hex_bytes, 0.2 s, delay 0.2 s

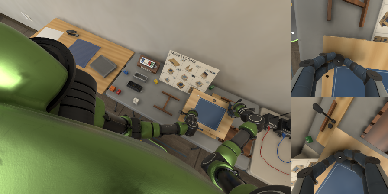R 600 847 277, 16 94 30, 14 28 -95, 15, tips 0 -17 144, 12 17 145, -12 12 144. L 320 903 255, 17 94 29, 44 -34 83, 15, tips 0 17 144, 12 -16 145, -12 -14 145. Base. Camera 1792, 0 91 41, 100 0 0

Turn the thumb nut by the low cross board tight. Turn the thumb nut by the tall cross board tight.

800800800800800800FFF800800800800800800800800800800800800800800800FF4800800800800800800800800800800800800
